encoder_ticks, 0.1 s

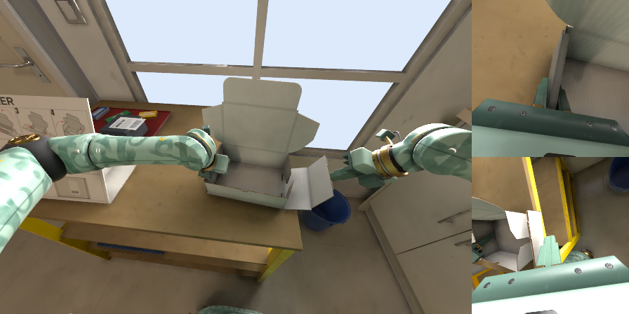R joints 93 70 -84 121 106 -67 70, 501 -235 879, 29 43 -86, 3 -90 -44, 0. L joints 89 37 -89 117 77 -96 105, 536 115 823, 47 -6 -88, -12 -99 0, 13. Torso joints 216. Base. Camera 198 8 1250, 69 8 -72, 11 -99 0
3103,2848,1089,3420,3257,1286,2844,0,3058,2469,1030,3377,2928,957,3247,13,216,0,0,2048

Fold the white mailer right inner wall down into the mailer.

3059,2820,1088,3425,3181,1366,2842,0,3041,2466,1022,3371,2885,967,3252,13,215,0,0,2048
